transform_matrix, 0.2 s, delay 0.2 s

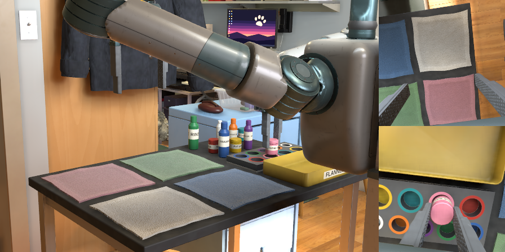R 487 -199 832, 0 -1 -100, 3 100 -1, 41. L 473 340 1074, 0 0 -100, 0 100 0, 128. Base. Camera -639 1108 1274, 75 -63 -22, -64 -77 1
right matrix: -1.000 0.030 -0.001 0.487 0.030 1.000 -0.006 -0.199 0.001 -0.006 -1.000 0.832; gripper: 0.041
left matrix: -1.000 0.000 -0.002 0.473 0.000 1.000 -0.001 0.340 0.002 -0.001 -1.000 1.074; gripper: 0.128
base: 0.000 0.000 0.000

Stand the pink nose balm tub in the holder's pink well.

right matrix: -1.000 0.030 -0.001 0.489 0.030 1.000 -0.006 -0.202 0.001 -0.006 -1.000 0.828; gripper: 0.037
left matrix: -1.000 0.000 -0.001 0.473 0.000 1.000 -0.001 0.340 0.001 -0.001 -1.000 1.074
